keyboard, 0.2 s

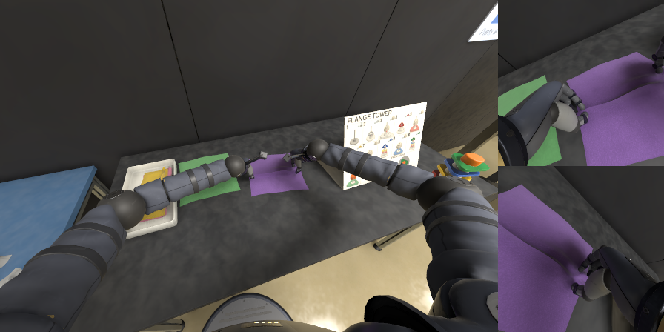R 217 566 536, 9 100 1, -20 1 98, 15, tips 15 26 124, 15 68 125, 6 43 74, -10 41 65, -22 39 60. L 14 569 494, 36 93 5, 20 -2 -98, 0, tips 16 -36 122, 17 -56 122, 7 -44 70, -10 -40 62, -21 -39 56. Base. Head -8 46. Camera 582, 0 72 70, 100 0 0

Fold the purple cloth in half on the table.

R> x3 thumb 0 3 -1 index 0 -5 -1 L> f1 z2 thumb -1 3 1 index -1 -3 1 middle 0 0 -2 ring 0 0 -1
